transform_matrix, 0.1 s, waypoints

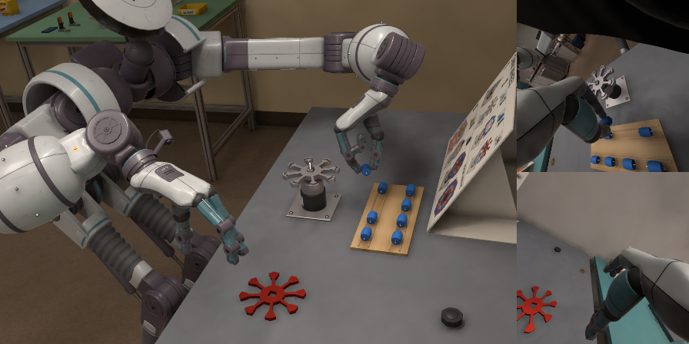R 641 -417 201, 31 -12 -94, 94 -14 32, 119, tips 21 -14 152, 30 130 154, 6 130 155. L 727 56 116, 24 -20 -95, 84 53 10, 6, tips 21 -38 153, 24 -74 155, 9 -55 82. Camera 1196 -1034 815, -49 71 -50, 85 50 -13
right matrix: 0.170 0.936 0.310 0.641 0.983 -0.139 -0.119 -0.417 -0.068 0.325 -0.943 0.201; gripper: 0.119; thumb: 0.021 -0.014 0.152; index: 0.030 0.130 0.154; middle: 0.006 0.130 0.155
left matrix: -0.483 0.842 0.239 0.727 0.824 0.529 -0.202 0.056 -0.297 0.100 -0.950 0.116; gripper: 0.006; thumb: 0.021 -0.038 0.153; index: 0.024 -0.074 0.155; middle: 0.009 -0.055 0.082

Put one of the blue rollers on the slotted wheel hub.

right matrix: 0.171 0.936 0.309 0.640 0.983 -0.140 -0.120 -0.417 -0.069 0.324 -0.944 0.202
left matrix: -0.686 0.673 0.275 0.685 0.612 0.739 -0.282 0.058 -0.393 -0.025 -0.919 0.140; gripper: 0.000; thumb: 0.022 -0.048 0.151; index: 0.025 -0.066 0.152; middle: 0.009 -0.056 0.081
